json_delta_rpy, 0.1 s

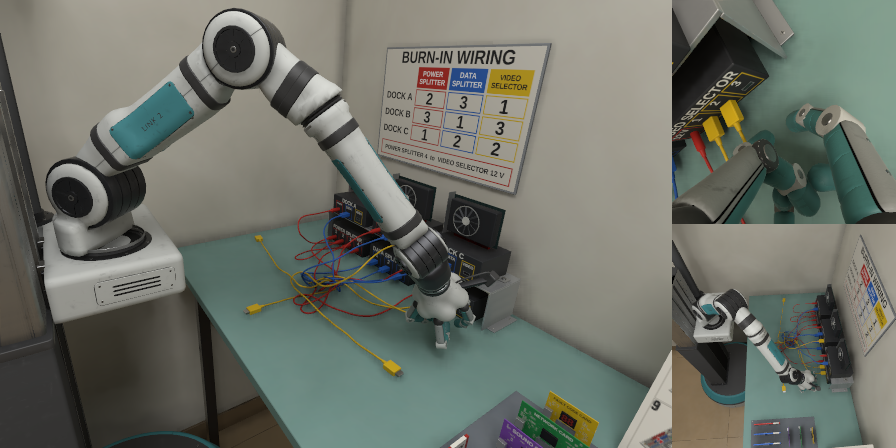R 624 -359 841, 60 9 -79, -80 7 -60, 39, tips 0 28 100, 16 -5 146, 16 22 108, -16 22 108, -16 -5 146. Base. Camera 16 -758 1305, 56 75 -36, 81 -58 6

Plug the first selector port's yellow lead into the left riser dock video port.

{"arm": {"position": {"x": -15.6, "y": -2.3, "z": 9.9}, "rotation": {"roll": -1.3, "pitch": 0.2, "yaw": -5.9}, "grip": 0.24}}
